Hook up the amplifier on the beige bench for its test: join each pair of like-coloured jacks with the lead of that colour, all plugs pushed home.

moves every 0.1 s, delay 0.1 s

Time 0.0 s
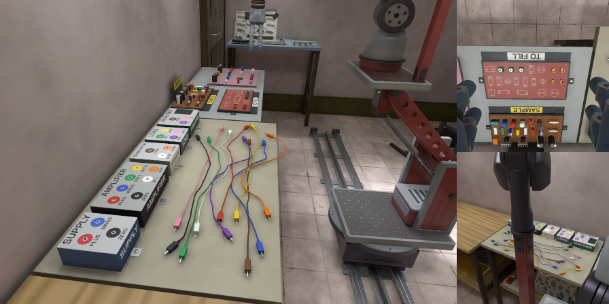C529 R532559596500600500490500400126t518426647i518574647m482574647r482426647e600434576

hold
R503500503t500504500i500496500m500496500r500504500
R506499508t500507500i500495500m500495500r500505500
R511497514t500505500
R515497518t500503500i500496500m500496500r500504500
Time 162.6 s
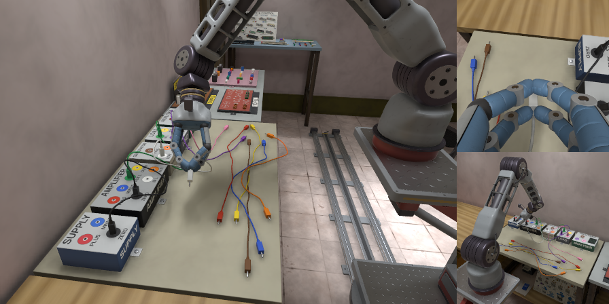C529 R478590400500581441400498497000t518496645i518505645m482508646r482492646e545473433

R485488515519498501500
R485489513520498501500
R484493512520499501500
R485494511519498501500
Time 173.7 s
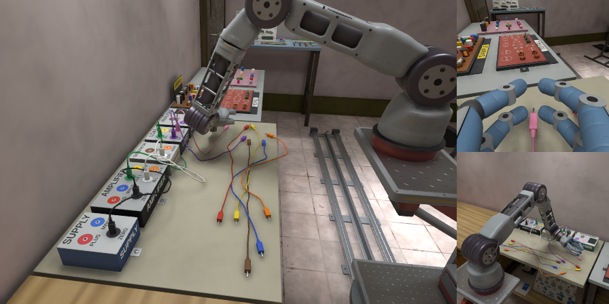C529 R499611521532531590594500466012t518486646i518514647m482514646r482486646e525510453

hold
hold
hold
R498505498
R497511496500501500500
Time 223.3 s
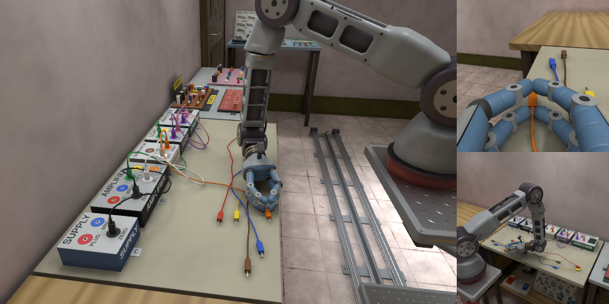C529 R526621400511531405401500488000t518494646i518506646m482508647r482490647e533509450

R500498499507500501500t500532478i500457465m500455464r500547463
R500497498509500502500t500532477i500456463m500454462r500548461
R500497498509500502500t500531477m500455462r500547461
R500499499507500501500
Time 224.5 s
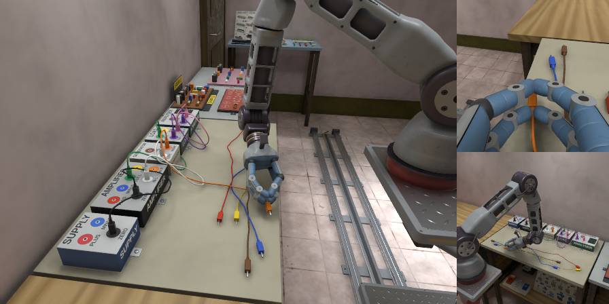C529 R525613400511548413401499487000t518497645i518506646m482507646r482491647e539491443

R483463511510495506500
R476462514513493508500
R470466516515493508500
R467472516515493508500
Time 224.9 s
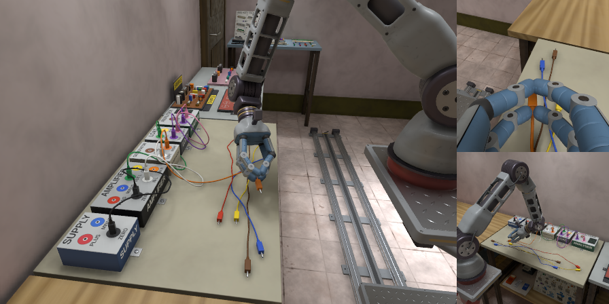C529 R517599406512564424403492478000t518497645i518506646m482507646r482491647e548475435

R466475516515492509500
R466480515515492509500
R466483514516493509500
R466486513515493509500
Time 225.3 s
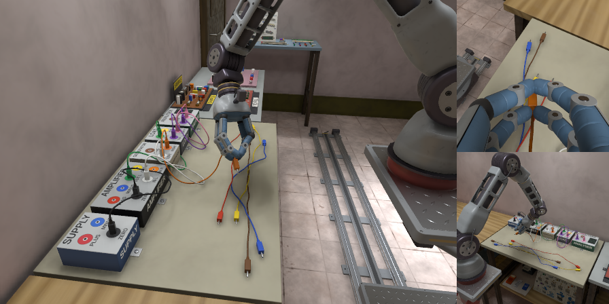C529 R503590413510580441407487466000t518497645i518506646m482507646r482491647e552468427

R467488513515493509500
R467491512515492508500
R468492511516492509500
R468494510516493509500
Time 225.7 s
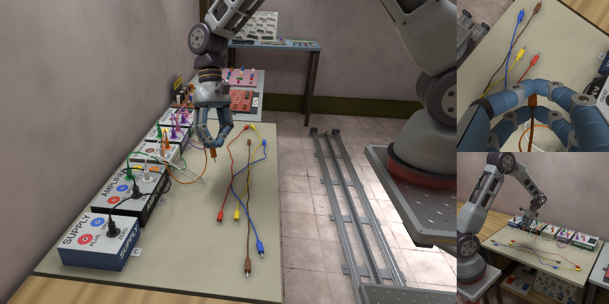C529 R489586418505591460413484453000t518497645i518506646m482507646r482491647e552466421

R469496510516493509500
R470499509516493509500
R471500508515492509500
R472501507515492509500
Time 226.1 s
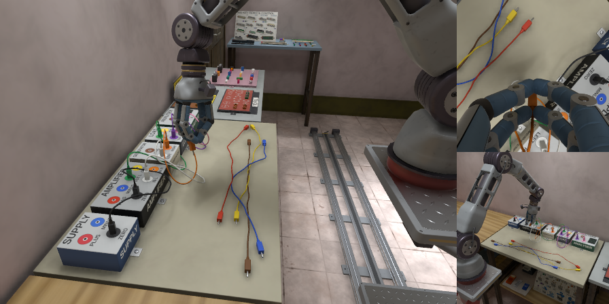C529 R476585423497598481421486441000t518497645i518506646m482507646r482491647e551466417

R472502507516493509500
R473503506516493509500
R473505505516493509500
R475507503515492509500
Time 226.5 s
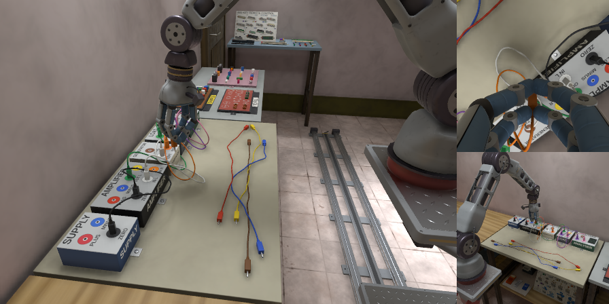C529 R464587426485599502429491430000t518497645i518506646m482507646r482491647e548468412

R477508502515493509500
R479509501514493508500
R481509499513494507500
R484508498510495506500
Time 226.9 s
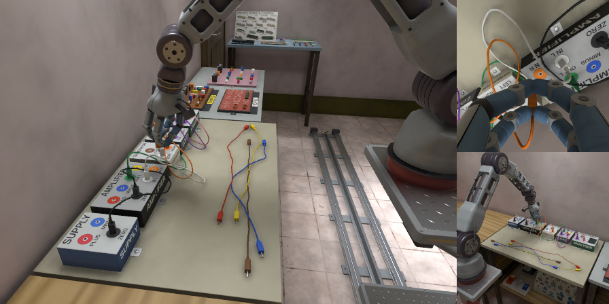C529 R455590427474595518437498422000t518497645i518506646m482507646r482491647e544470407

R486507497506497504500
R490505497503499502500
hold
R499501500
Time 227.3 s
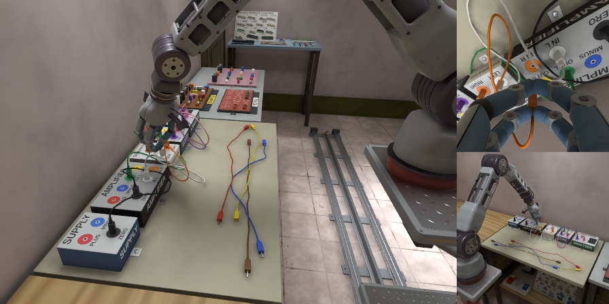C529 R451592426470592523439500421000t518497645i518506646m482507646r482491647e542473405

hold
hold
hold
hold
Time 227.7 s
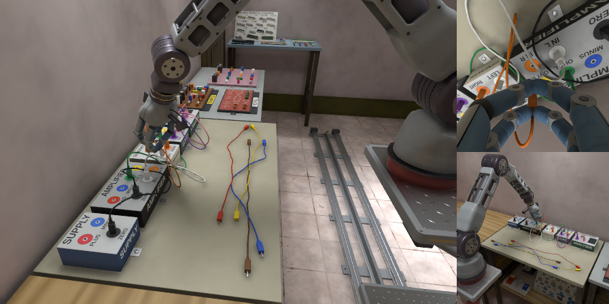C529 R451592426470592523439500421000t518497645i518506646m482507646r482491647e542473406

hold
hold
R503504498
R505509496
R506513495
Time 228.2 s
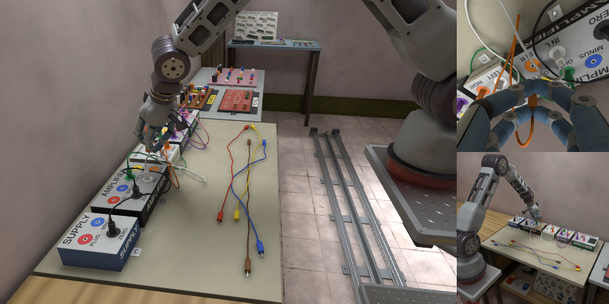C529 R451593425470592523439500421000t518497645i518506646m482507646r482491647e541473405

R505515496
R503515497
R502514498
R501511499
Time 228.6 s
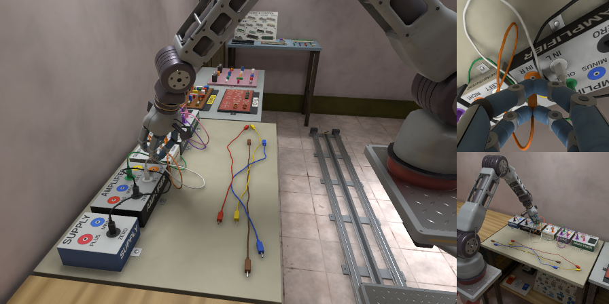C529 R453599424470592523439500421000t518497645i518506646m482507646r482491647e539475405

R501508499
R501506500
R500506500
R500507500
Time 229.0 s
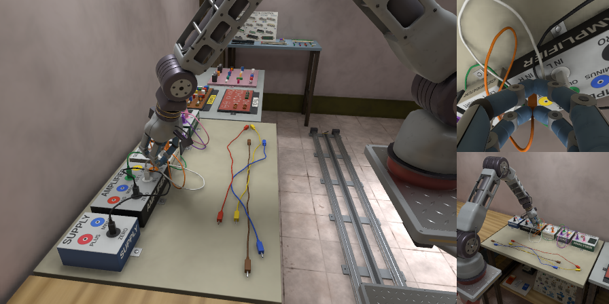C529 R454602424470592523439500421000t518497645i518506646m482507646r482491647e538477405

R500507500
R500506500
R500504500500500500500
hold
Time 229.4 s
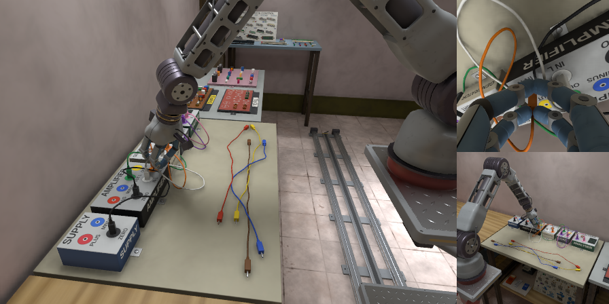C529 R453604424469592523439500421000t518497645i518506646m482507646r482491647e538478405

hold
R500505501
R500507501
R500509501
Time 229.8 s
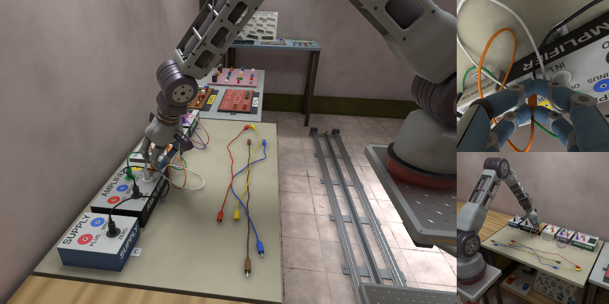C529 R453605424469592523439500420000t518497645i518506646m482507646r482491647e537478405

R500511501
R500513501
R500514501
R500513501
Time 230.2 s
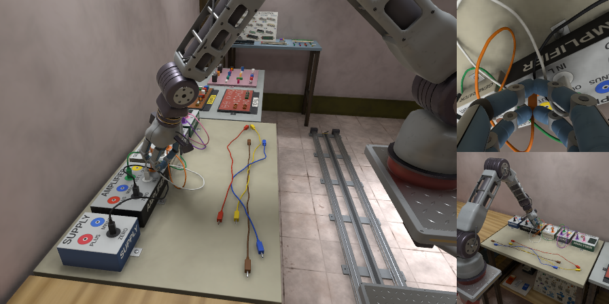C529 R453606424468592524439500420000t518497645i518506646m482507646r482491647e536479405

hold
R502513501
R502513500
hold
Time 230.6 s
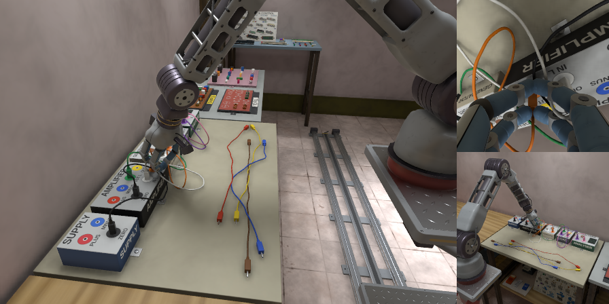C529 R453606424468592524439500420000t518497645i518506646m482508646r482492646e536479405

R501513499
R500513501
R499512502
R500508502
R500504501
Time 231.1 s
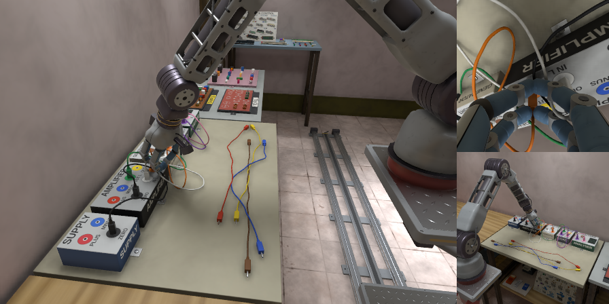C529 R453606424468592524439500421000t518497645i518506646m482507646r482491646e536479405

hold
R500504500
hold
hold
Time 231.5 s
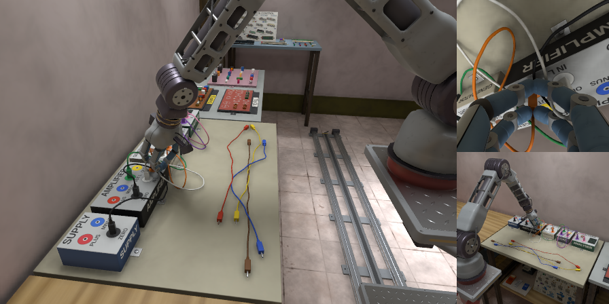C529 R453606424469592524439500421000t518497645i518506646m482508646r482492647e536479405

R500503501t500527480i500460468m500458467r500543466
R500502501t500512491i500477485m500476484r500525484
R500501501t500493499i500502498m500500497r500500497
Rt500486502i500512501m500510500r500490500
